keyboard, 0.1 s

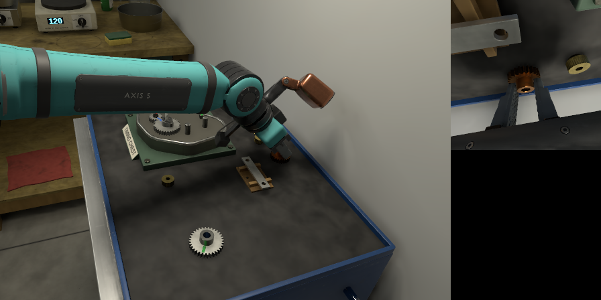R 167 481 664, 56 78 30, -47 0 88, 23. Camera 1467, 5 60 80, 100 -8 0

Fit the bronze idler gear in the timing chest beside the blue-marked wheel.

> r2 x23
